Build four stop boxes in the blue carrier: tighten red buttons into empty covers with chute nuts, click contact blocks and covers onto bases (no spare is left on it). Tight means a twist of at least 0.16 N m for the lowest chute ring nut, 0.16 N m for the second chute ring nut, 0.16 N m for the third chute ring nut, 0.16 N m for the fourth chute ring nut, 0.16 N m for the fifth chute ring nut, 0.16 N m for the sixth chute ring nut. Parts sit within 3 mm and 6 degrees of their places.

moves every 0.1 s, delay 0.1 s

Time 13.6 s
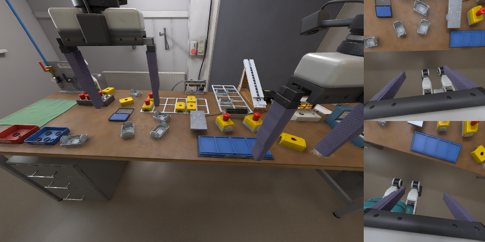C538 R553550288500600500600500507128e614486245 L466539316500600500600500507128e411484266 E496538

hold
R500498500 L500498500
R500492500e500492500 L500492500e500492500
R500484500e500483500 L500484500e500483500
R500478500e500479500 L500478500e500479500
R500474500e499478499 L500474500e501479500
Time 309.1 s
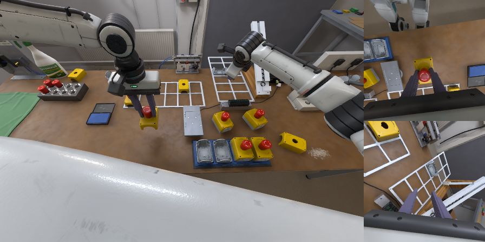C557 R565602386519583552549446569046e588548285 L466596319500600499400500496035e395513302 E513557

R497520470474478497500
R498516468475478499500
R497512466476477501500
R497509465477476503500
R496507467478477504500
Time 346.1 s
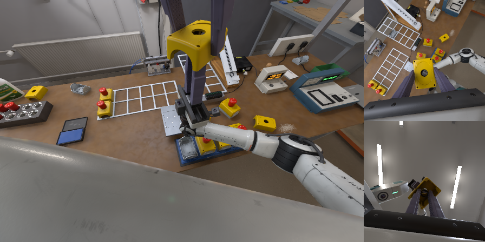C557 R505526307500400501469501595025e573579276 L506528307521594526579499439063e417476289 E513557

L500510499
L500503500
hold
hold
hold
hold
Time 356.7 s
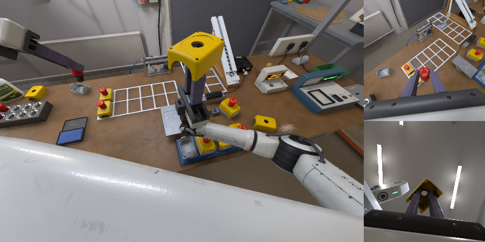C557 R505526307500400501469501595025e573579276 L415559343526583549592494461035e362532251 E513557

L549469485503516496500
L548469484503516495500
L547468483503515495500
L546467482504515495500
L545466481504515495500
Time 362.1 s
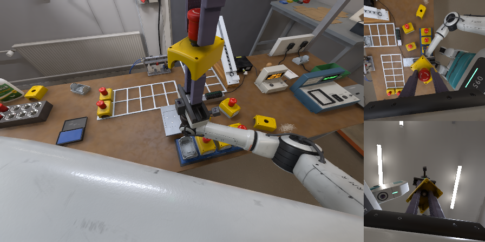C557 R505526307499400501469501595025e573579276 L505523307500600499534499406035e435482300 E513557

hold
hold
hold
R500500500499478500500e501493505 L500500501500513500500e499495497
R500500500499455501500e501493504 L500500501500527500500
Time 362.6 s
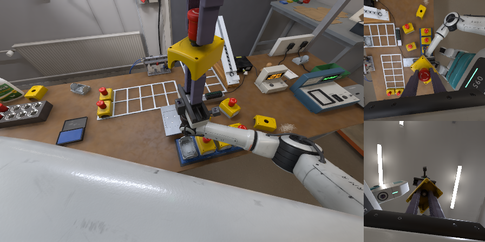C557 R505526307499400501456501590025e573578277 L505523307500600498526498404035e435482300 E513557

R500500500500447501500 L500500500501531500500e499499499
R500500500500447501500e500499501 L500500501501531500500e499497498
R500499499500447501500 L500499501501532499500
R500500499500447501500e500501499 L500500500501532499500e499501501
R500500500500447501500e500501500 L499500501501531500500e499498497
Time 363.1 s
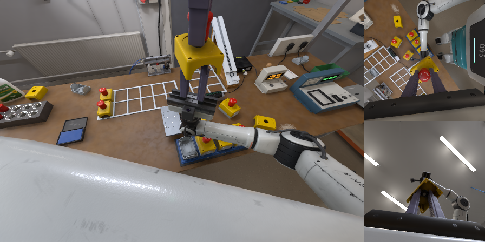C557 R505526307500400501400501510025e573576277 L505523307500600499466499406035e435482300 E513557

R500500499500447501500e500503499 L500500501500531500500e500500500
R501500499500447501500 L500500501500531500500e499498498
R501500500500447501500e500500500 L500500501501531499500
R500499499500447501500e499502499 L499499501501532499500e499500500
R500500499500447501500e499503498 L499500501501532500500e499498498
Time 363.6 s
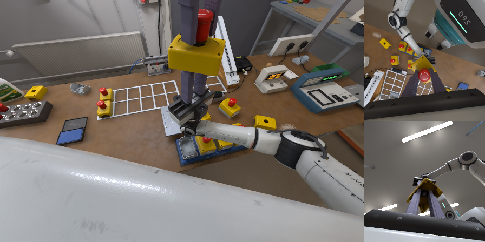C557 R505526307499400501440499420025e573576278 L505523307500600498418499442035e435482300 E513557

R501500499500447502500 L500500501501531500500
R501500499500447502500e499500500 L500500501501531500500e500501501
R500500500500447501500e500503498 L500500501500531499500e498498498
R500500499500447501500e500501499 L500500500500531499500
R500500499500447501500e500500500 L500500500501531500500e499498499
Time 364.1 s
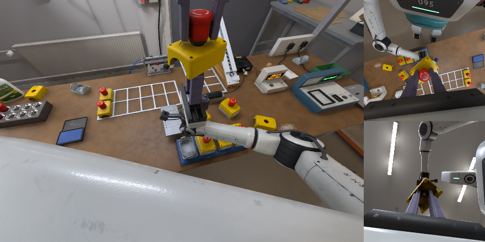C557 R505526307500400501537499407025e573577278 L505523307500600499400500499035e435482300 E513557

R501500500500447501500e500499501 L500500501501532500500e499498499
R500500500500447501500e500500500 L500499500500532499500
R500500500500447501500e500500501 L499500500500531499500e499500500
R500500500500447501500e500502499 L500500501500531500500e499499498
R501500499500447501500 L500499500500532500500
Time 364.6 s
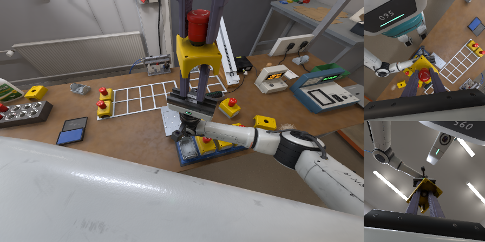C557 R505526307500400501599500483025e573576278 L505523307500600499418501557035e435482300 E513557

R501500500500446501500e500500500 L500500500500532499500
R500500500500446500500 L500499501500531499500
R500500500500447501500 L500499500500531500500e503506505
R500501500500451501500 L500500500500529500500
R500501500500470500500 L500500500500518500500
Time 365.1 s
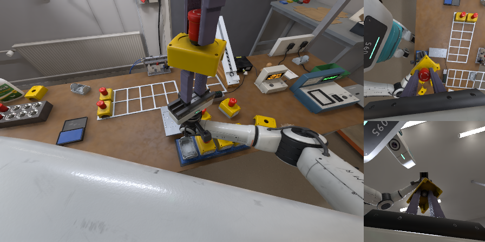C557 R505526307500400501567501574025e573573280 L505523307500600499464501593035e437487304 E513557

R500501500500490500500
R500500499
hold
hold
L500499500
R500500500501500500510
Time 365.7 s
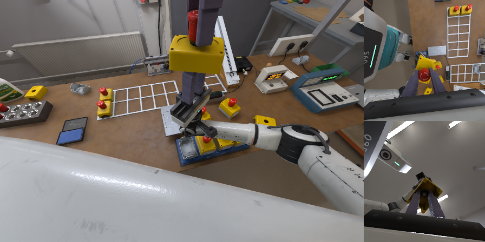C557 R505526307500400502560501580025e573572280 L505523307500600499469501595035e437487304 E513557

R500500500501500500506 L500500500
hold
hold
hold
R500500500500500499497
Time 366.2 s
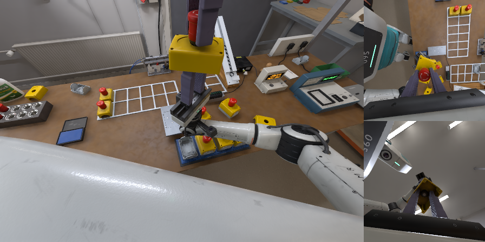C557 R505526307500400501560501580033e573572280 L505523307500600499469501595035e437487304 E513557

hold
R500500500500500500500
R500500500500512500500 L500500500500488500500
R500500500500533500500 L500500500500467500500e495490492
R500500500500548500500 L500499500500452500500
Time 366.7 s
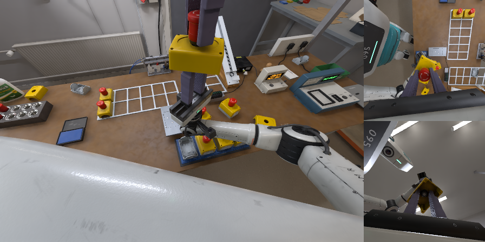C557 R505526307500400501577500563030e573574279 L505524307500600499447501585035e436485302 E513557

R500499500500552499500 L499499500500448500500e495487489
R500500500500552499500 L500500500500448501500
R500500499500552500500 L500500500500448501500e497486488
R500500500500553500500 L500500500500448501500
R500500500500553499500 L500499500500447500500e497486486
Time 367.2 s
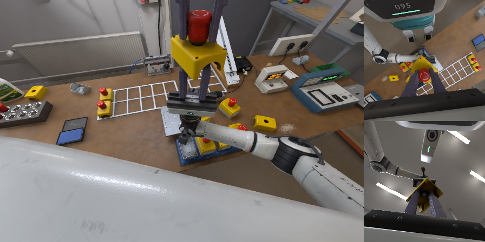C557 R505526307500400501595500468030e572582274 L505524307500600499400500500035e434478296 E513557

R500500500500552499500 L500500500500447500500
R500500500501552499500 L500500499500448501500e499487485
R500500500500552499500 L500500500500448501500
R500500500500552500500 L500499500500448501500e501487483
R500500500500552500500 L500500500500448500500
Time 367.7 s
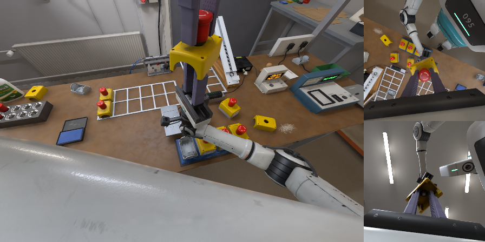C557 R505526307500400501523499403030e570589267 L505523307500600499447499415035e434471288 E513557

R500500500500552499500 L500500500500447500500
R500500500500552499500 L500500500500447501500e501498498
R500500500501552499500 L500499500500448501500e501502502
R500500500500553499500e494507493 L500500500499448500500e500501500
R500500500500553500500e499501499 L500500500499448500500e500500500
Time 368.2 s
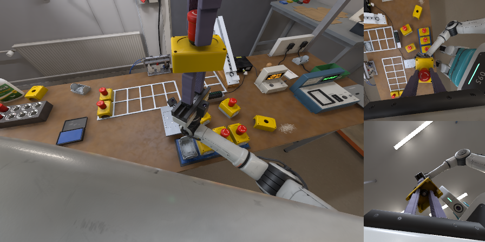C557 R505526307500400501430499429030e566595260 L505523307501600499544499410035e434469285 E513557

R500500500500552499500e501498502 L500500500500448501500e500500501
R500500500500552499500e501499501 L500500500500447501500e500500501
R500500500501552499500e499501499 L500500500500447500500e500500499
R500500500501552499500e499501499 L500500500500448500500e500500500
R500500500500552500500e501499501 L500500500500448500500e500501501
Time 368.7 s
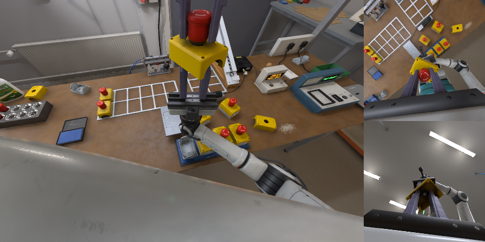C557 R505526307499400501402501522030e565595260 L505523307500600499600500490035e435469285 E513557

R500500500500552500500e501500500 L500500500499447500500e500500501
R500500500500553499500e500501498 L500500500499447500500e500499499
R500500500500553499500e500501499 L500499500500448501500e500499500
R500500499500552499500e501500500 L500500499500448501500e500501501
R500500500500552499500e497503497 L500500500500447500500
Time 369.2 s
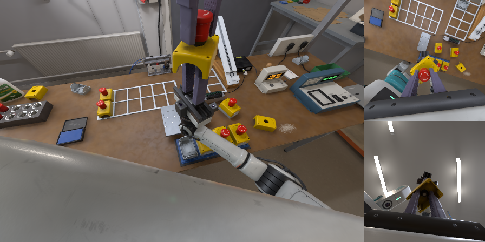C557 R505526307500400501467501594030e565595260 L505523307500600499561501579035e435469285 E513557

R500500500500540500500 L500500500500460500500
R500500500500519500500 L500499499500481500500
R500500500 L500500500
hold
R500500500500499500485
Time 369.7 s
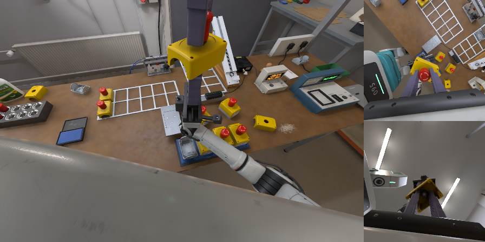C557 R505526307500400501503501600030e564597258 L505523307501600499527501596035e435467282 E513557

hold
R500500500500500500500
hold
hold
hold
R500499500500488500500 L500499500500512500500
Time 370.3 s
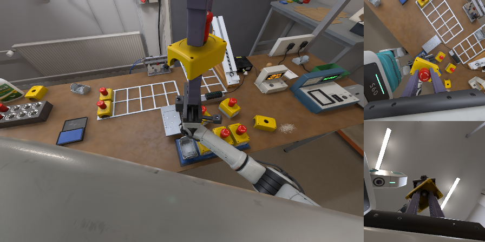C557 R505526307500400501503501600025e564597258 L505523307501600499528501596035e435467282 E513557

R500499500500466501500 L500500500500534500500
R500500500500451501500 L500500500500549500500
R500500500500448500500 L500500501500553499500
R500500500500448500500 L500500500500553499500e498513515
R500500500500447500500e511484516 L500500500500552500500
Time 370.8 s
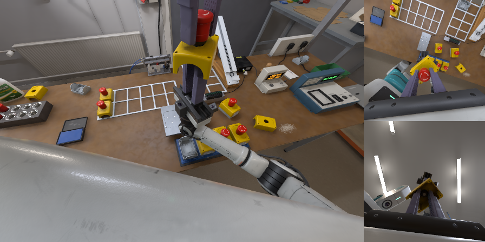C557 R505526307500400501434501575025e568591265 L505523307501600499586500550035e434474291 E513557

R500500500500447500500 L500500500501552500500
R500500500500447500500 L499500501501553499500
R500500500500447500500 L499500500500553500500e502513513
R500500499500447501500 L499500500500553500500
R501500499500447501500 L500500500501553500500e503508507
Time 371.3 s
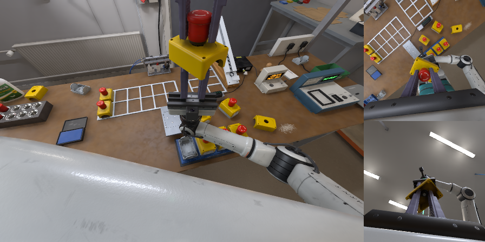C557 R505526307500400501402500482025e572583272 L505523307501600499588498453035e435481299 E513557

R500500500500447501500 L499500501501553500500e502503502
R500499499500447501500 L499500500501553500500e501499499
R501499499500447501500 L500500500501553500500e501500500
R501499499500447501500e501492506 L500500500501553500500e501499500
R501500500500447501500 L499500501501553500500e500499500
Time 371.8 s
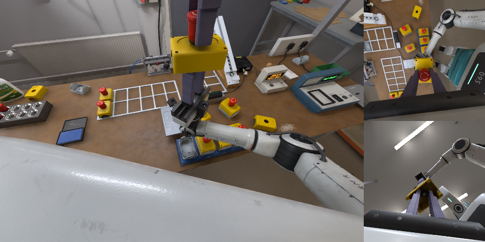C557 R505526307499400501464499407025e573577277 L505523307501600499505499400035e435482300 E513557

R500500500500447501500e499499501 L499500501501553500500e500499499
R500500500500447501500 L499500500501553500500e499498498
R501499499500447501500e499502499 L500500500501553500500e500498498
R501499499500447501500 L500499500500553499500e500500500
R501500499499447501500e500504498 L500500500500553500500e500500500
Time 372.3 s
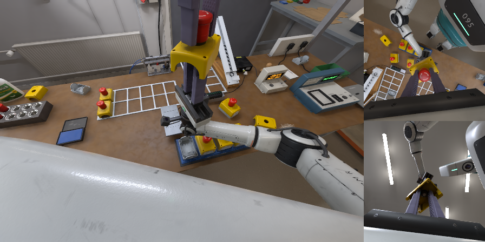C557 R505526307499400501561499421025e573575278 L505524307500600499418500443035e435482300 E513557

R500500500499447501500 L499500501500553499500e500501501
R500500499500447501500e499502499 L500500500500553499500e499500500
R500499500500447501500e499504498 L500500500501553499500e499499499
R500499499500447501500e499502499 L500500500501553499500e500501501
R500500499500447501500 L500500500500553499500e502506505
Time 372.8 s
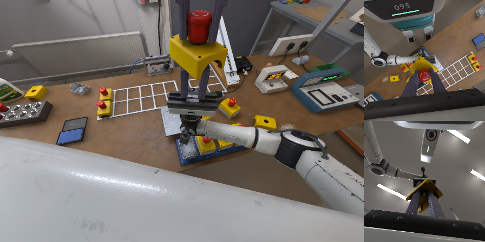C557 R505526307499400501599499511025e573576278 L505523307500600499409501541035e435482300 E513557

R500500500500447501500 L500500500500553499500
R500500500500447501500 L500500501500553499500e504513510
R500500500500459500500 L500500500500541500500
R500500500500480500500 L500500500500519500500
R500500500
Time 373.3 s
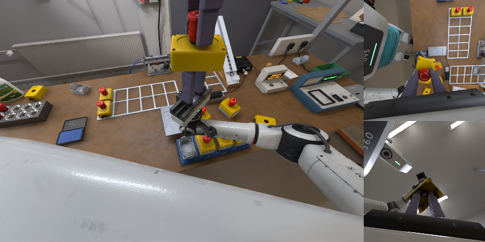C557 R506526307500400501555501583025e573571281 L505523307500600499473501596035e437488304 E513557

hold
L500500500500500500500
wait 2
R500499499
hold
L500500500
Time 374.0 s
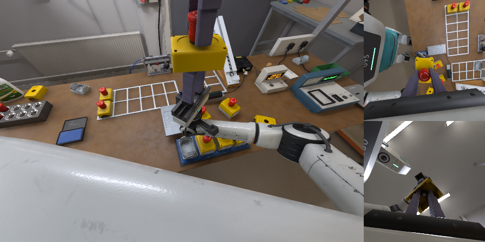C557 R506526307500400501554501584025e573571281 L505523307500600499474501597035e437488304 E513557

hold
hold
R499500499500500500510
R499500499500500500505
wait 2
R500500500501512500500 L500500500500488500500
R500500500501534499496 L500500500500466500500e496490493
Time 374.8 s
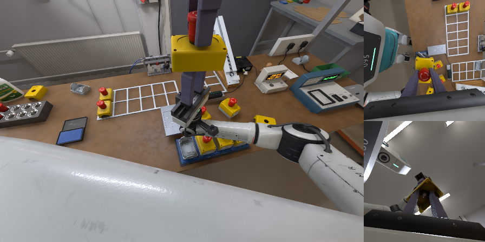C557 R505526306500400501556501583031e573572280 L505524307500600499472501596035e437487304 E513557

R500500500500549499500 L500499500500452500500e493482486
R501500499500552499500 L500499499500448501500e493478482
R501500500500553500500 L500499500500447501500e495480483
R500500501500553500500 L500500501501447500500
R500500500500553499500 L500500500500447500500e497487486
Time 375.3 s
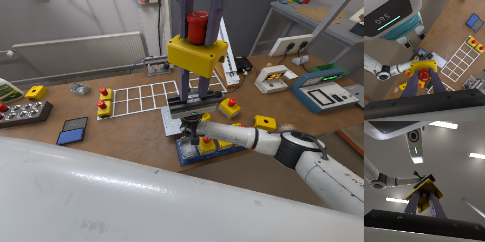C557 R505526306500400501600500504030e573579276 L505524307500600499406501534035e434478296 E513557

R500500500500553499500 L500500500500447501500
R500500500500553499500 L500499500500447501500
R500500500500553499500 L500500500500448501500
R500500500501553500500 L500500500500448500500e501488486
R500500500501552500500 L500500500500447500500
